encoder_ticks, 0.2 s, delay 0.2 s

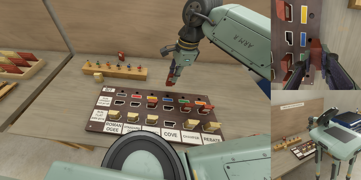R joints 83 112 -65 117 -60 100 -55, 584 -113 150, 1 -1 -100, 99 11 1, 18. Torso joints 608. Base. Head 9 52. Camera 231 11 471, 61 9 -78, 15 -99 0
2989,3321,1304,3378,1366,3186,1425,18,608,0,0,2048,2146,2635

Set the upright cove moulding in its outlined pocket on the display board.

3133,3271,1360,3554,1400,3171,1509,0,608,0,0,2048,2146,2634
